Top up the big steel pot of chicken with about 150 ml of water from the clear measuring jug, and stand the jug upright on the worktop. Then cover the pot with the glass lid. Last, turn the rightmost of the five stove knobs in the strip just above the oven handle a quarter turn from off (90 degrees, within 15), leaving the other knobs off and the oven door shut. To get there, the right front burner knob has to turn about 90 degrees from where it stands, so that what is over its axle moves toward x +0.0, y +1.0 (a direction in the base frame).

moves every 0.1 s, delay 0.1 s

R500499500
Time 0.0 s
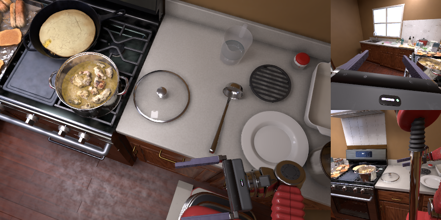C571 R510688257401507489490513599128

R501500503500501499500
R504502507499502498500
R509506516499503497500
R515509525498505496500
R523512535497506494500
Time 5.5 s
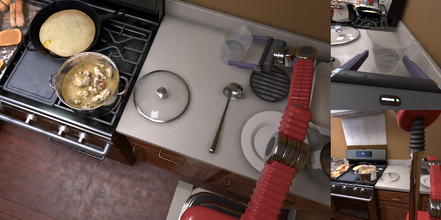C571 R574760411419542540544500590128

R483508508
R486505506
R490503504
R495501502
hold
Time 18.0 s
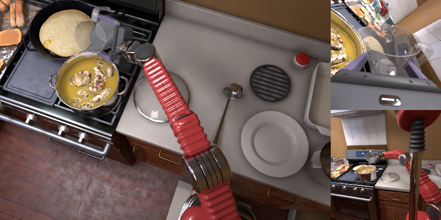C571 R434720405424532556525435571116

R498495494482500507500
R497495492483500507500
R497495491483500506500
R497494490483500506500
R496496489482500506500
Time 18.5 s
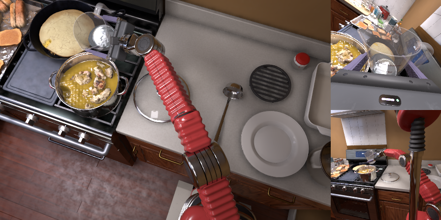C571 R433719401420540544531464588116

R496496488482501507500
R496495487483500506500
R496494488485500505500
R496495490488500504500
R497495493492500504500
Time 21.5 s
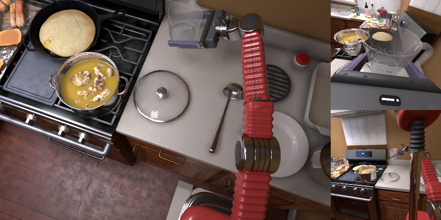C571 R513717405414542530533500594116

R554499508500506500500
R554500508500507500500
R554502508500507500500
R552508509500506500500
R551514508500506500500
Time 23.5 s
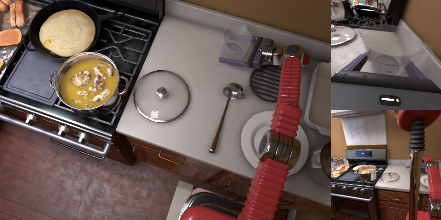C571 R568763414419542541545500589116

hold
R500498499
hold
hold
R500498500
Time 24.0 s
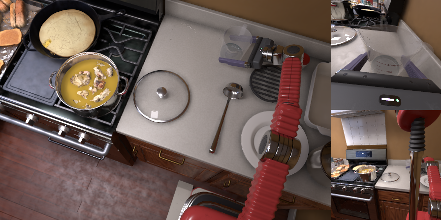C571 R568763414419542541545500589116

R500498499
hold
hold
hold
R500498500500500500512
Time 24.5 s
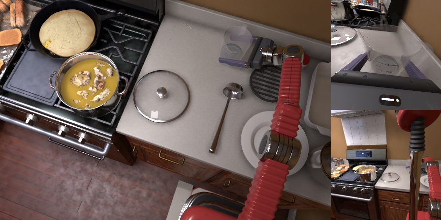C571 R568763414419542541545500589116

hold
hold
hold
hold
hold
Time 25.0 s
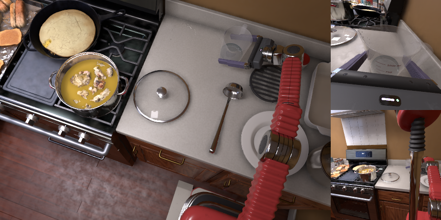C571 R568763414419542541545500589128

hold
hold
R503498498
R508496496
R515492492
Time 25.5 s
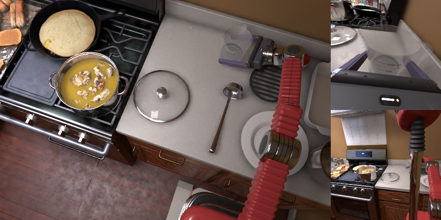C571 R569763413419542541545500589128

R522488489
R531483485
R535480480499501499460
R533481471496501497460
R523483461491499496460
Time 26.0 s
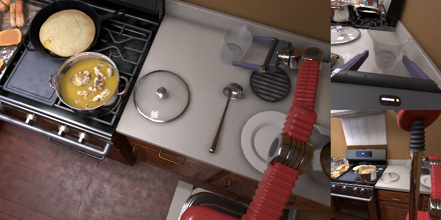C571 R584755404420544541546501589128

R506489454487497495500
R488495451484495495460
R473498453483494494460
R465499456484494492463
R459498462486495491500
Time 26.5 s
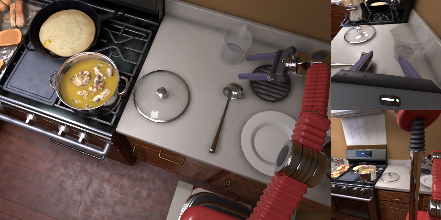C571 R580753383422558524542518589090

R456497467488495490500
R453497473491495490500
R451495477494496489500
R451496481496497489500
R451495483498497489500
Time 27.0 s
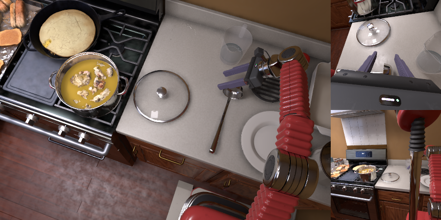C571 R554752367435575508540525588067

R451495486499498489500
R450493488501498489500
R450494489503498490500
R450494490505498491500
R450493490506499491500
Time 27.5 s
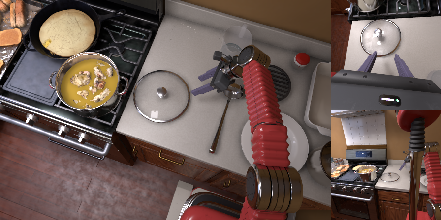C571 R530750362448585508541516590067

R452493490506499492500
R458493492506498494500
R466495494506498496500
R476496495505499498500
R485496497503500499500
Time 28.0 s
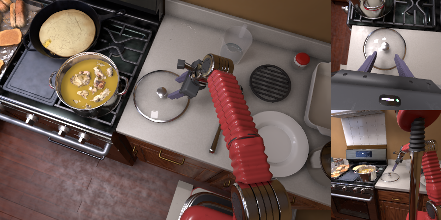C571 R509748358458589516540502592067

R493498499
hold
hold
hold
hold
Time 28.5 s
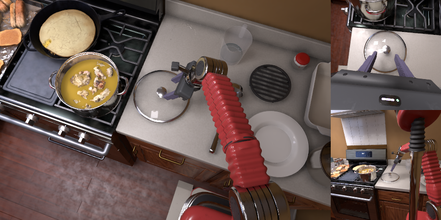C571 R506747357458589518540500592067

R498503500
R495508501
R491516504501500502500
R488522506502500503500
R486526506502500504500
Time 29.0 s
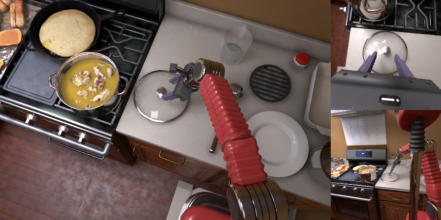C571 R503754359457588519540500592067

R485525505502500504500
R488521505502500503500
R491515504501500503500
R493511502501500502500
R495508502
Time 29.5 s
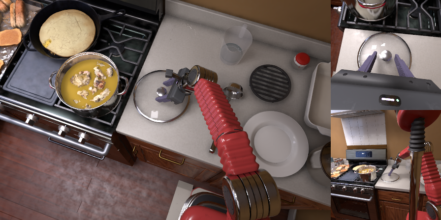C571 R497764361452585521540500592067

R497503500
hold
R500499500
R500499500500500500460
R500499500500500500460
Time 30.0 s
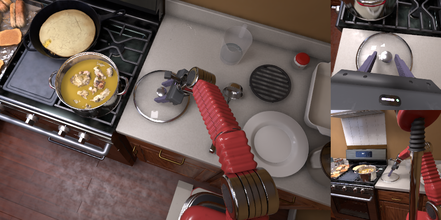C571 R496766361452585521540500592067

R500498500500500500460
hold
R500499500500500500460
R500499499500500500460
R500499499500500500460
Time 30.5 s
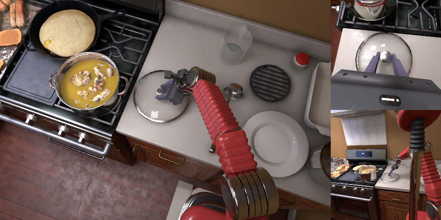C571 R496765362452585521540500592042

R500499499500500500490
R500499499500500500490
R500499499500500500490
hold
R500499500
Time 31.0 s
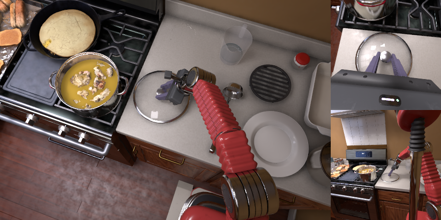C571 R496765361452585521540500592041

hold
hold
hold
R501494500
R503488501500501501500
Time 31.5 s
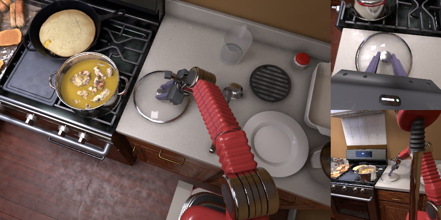C571 R496765361452585521540500592041

R506475501500502501500
R510464500500503500500
R512451500501503500500
R512445500500503500500
R509442501500504501500
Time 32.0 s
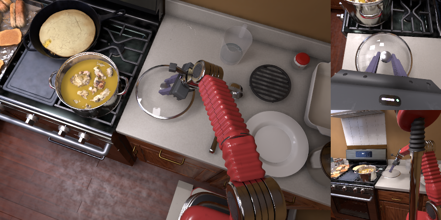C571 R501747362453585523544500590041

R502444501500504500500
R486448501501502500500
R470455501
R456468501501499501500
R448479501500498501500
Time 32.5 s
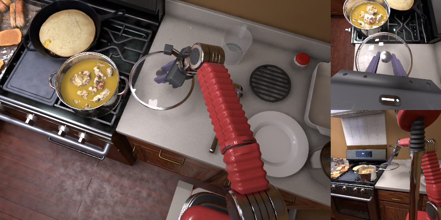C571 R495724362454585525547500588041

R445488501500497501500
R444493501
R444496501501498501500
R443497501
R444497501
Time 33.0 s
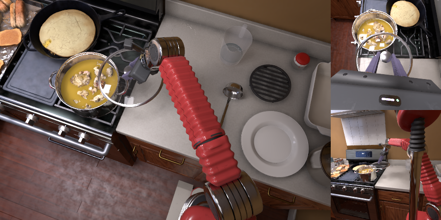C571 R463721363453585523544500590041

R444497501500501501500
R444497501500502501500
R445497501501503501500
R452497501501504501500
R460497501501504501500
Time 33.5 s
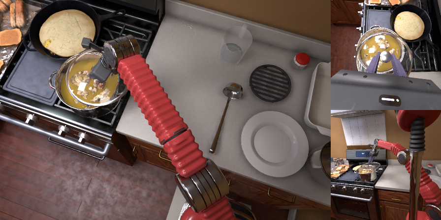C571 R437720364454585525547500588041

R472498501500503501500
R483497500500502501500
R493497500
hold
R500498500
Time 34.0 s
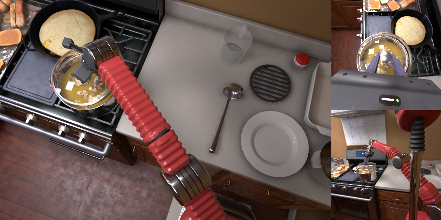C571 R426720364454585527551501586041

hold
hold
R500501500
R499505500
R499508500
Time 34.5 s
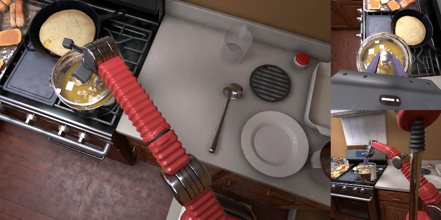C571 R426722364454585527551501586041

R499509499
R500509499
R500508499
R500506500
R500505500
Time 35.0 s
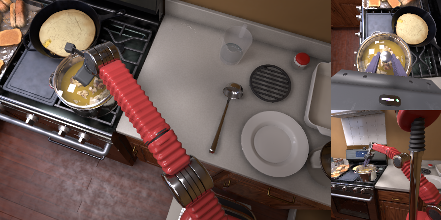C571 R426728364454585527551501586041

R500503499
R500502499
hold
hold
hold
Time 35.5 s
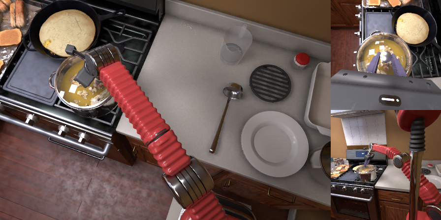C571 R426729364454585527551500586041

hold
hold
R500498500500500500500
hold
hold
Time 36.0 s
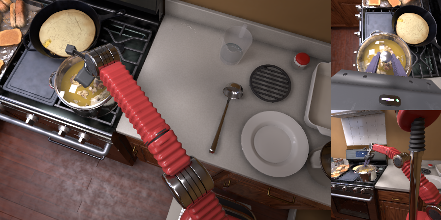C571 R426729364454585527551500586041

hold
hold
hold
hold
hold
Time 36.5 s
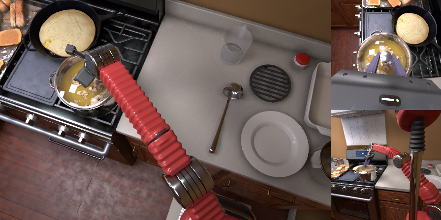C571 R426729364454585527551500586041

R500499499500500500523
hold
hold
hold
R500499500
